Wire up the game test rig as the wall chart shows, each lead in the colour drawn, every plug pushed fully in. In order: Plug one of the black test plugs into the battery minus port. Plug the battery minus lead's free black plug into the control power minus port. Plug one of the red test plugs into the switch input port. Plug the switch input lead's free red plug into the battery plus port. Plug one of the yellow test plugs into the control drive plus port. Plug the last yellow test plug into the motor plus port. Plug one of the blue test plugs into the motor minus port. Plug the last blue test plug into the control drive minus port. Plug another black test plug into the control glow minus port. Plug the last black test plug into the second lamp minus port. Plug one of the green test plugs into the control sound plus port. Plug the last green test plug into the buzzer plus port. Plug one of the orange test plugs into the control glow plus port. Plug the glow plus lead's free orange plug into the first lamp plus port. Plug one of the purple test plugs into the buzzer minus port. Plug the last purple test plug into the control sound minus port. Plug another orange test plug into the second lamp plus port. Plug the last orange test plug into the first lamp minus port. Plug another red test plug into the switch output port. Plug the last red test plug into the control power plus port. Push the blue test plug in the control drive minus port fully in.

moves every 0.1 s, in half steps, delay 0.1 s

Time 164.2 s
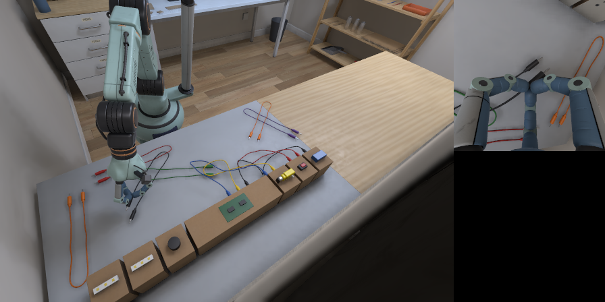C550 R442643321497593464409482462004t500490632i509505629m493506633e433557426

R615508497493430495500t500506496i499499500m508493493
R605512492490438494500i498498499m508492492
R589514487490452494500t500507495m509492492
R565514482494468497500
R541512479496484497500i497499499
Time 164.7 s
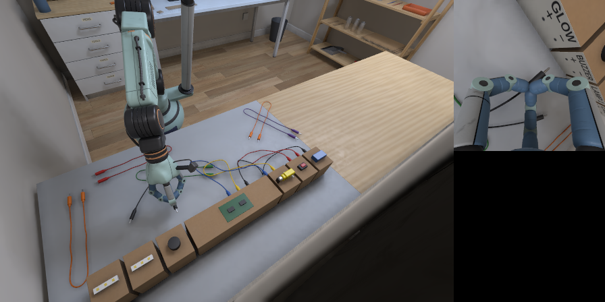C550 R473645319522590463446480419002t500491632i508504629m493506633e438560421

R520508487t500505496i499500499m507492493
R507502496t500504497i500501500m505493494
hold
hold
R506502494498502501500
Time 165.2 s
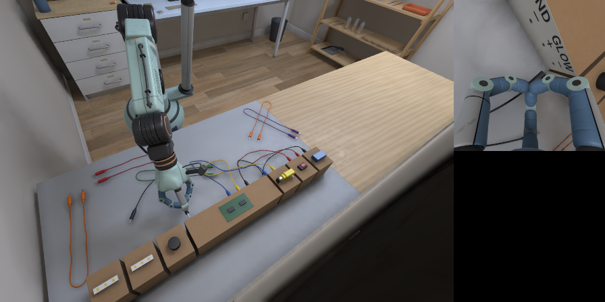C550 R477646317525590463449479417002t500491632i508504628m494507633e438562419

R512504489
R508508486498502501500
R500508488
R498508492
R497508495
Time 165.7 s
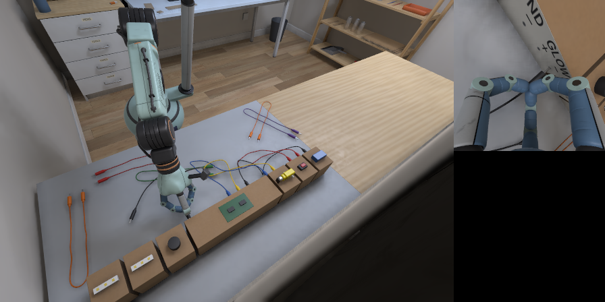C550 R478648314523589462448478418002t500491632i508504628m494507633e440563417

R497508495
R497506495
R502502495
R505498493
R508496493
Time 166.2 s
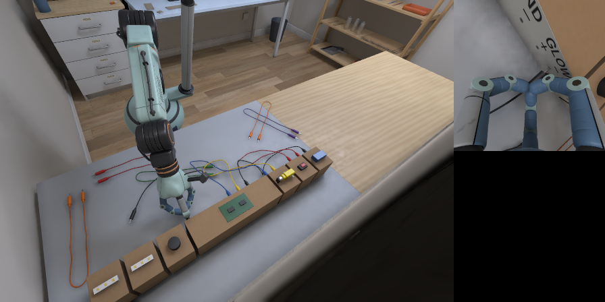C550 R478649313523589462448478417002t500491632i508504628m493506633e440564416

R508496493t500505497i499500500m506491493
R506498494t500506496i498499499m507492492
Rt500507496i497499499m508491492
hold
hold
R503500496492500493500t500511492i493496494m514489486
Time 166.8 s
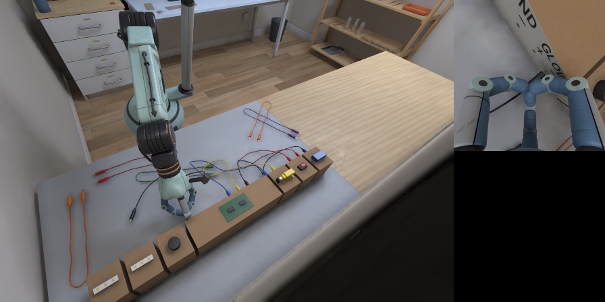C550 R479648312523589462448478418002t500490632i507504628m493506633e440565415

R503500494482500487500t500516487i487493488m520485478
R503500494475500484500i487493488
R505500493477500483500t500517487i487493488m522486478
R507500492478500485500
R506500490479500487500
